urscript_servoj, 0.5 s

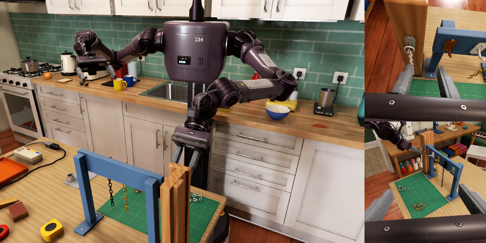R joints -36 56 61 127 -64 28 -118, 423 -303 1298, 60 70 -39, 77 -64 3, 110. L joints 61 35 -63 85 -44 -41 -85, 700 115 1130, 72 -15 -68, -19 -98 1, 40. Torso joints 904. Camera 1257 273 1540, -88 -25 -41, -27 96 1
servoj([-0.6260, 0.9796, 1.0673, 2.2237, -1.1160, 0.4819, -2.0515]) # right
rq_move(0) # right
servoj([1.0709, 0.6157, -1.1058, 1.4897, -0.7656, -0.7153, -1.4871]) # left
rq_move(162) # left
set_torso([0.904])

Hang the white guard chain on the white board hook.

servoj([-0.6262, 0.9791, 1.0685, 2.2237, -1.1171, 0.4823, -2.0519]) # right
servoj([1.0871, 0.6424, -1.1036, 1.4196, -0.7521, -0.6391, -1.5451]) # left
